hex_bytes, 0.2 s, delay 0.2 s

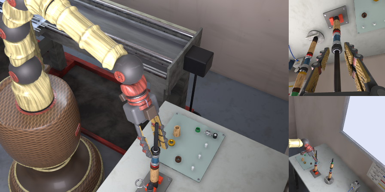R 32 913 603, 27 92 -29, 72 1 69, 42. Camera 1166, 0 75 67, 100 0 0

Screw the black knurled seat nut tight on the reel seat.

7FD7F280566B815438AE6
